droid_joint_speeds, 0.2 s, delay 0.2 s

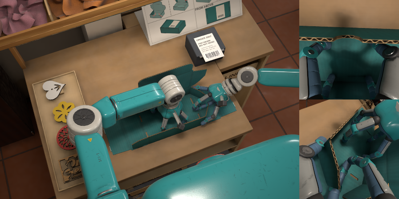R joints 49 54 -69 102 120 -35 22, 406 -83 30, -2 85 -53, 100 2 -1, 126, tips 0 -63 122, 5 0 122, 0 81 119, -3 0 123. L joints 78 22 -83 90 -101 78 -138, 411 16 14, 0 -1 -100, -74 67 -1, 102, tips 0 60 123, 53 0 122, 0 -56 123, -63 0 122. Torso joints 469. Base. Camera -56 225 1168, 43 -13 -89, -33 -94 -2

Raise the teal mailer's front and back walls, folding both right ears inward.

[-0.07, 0.06, 0.09, -0.05, 0.09, -0.15, -0.15, 0.08, 0.000, 0.000, 0.000, 0.000, 0.000, 0.000, 0.000, 0.000, 0.000, 0.000, 0.005, 0.000, 0.03, -0.12, 0.00, -0.10, -0.02, 0.00, 0.05, 0.20, 0.000, 0.000, 0.000, 0.000, 0.000, 0.000, 0.000, 0.000, 0.000, 0.000, 0.000, 0.000, 0.000, 0.000, 0.000, 0.00]
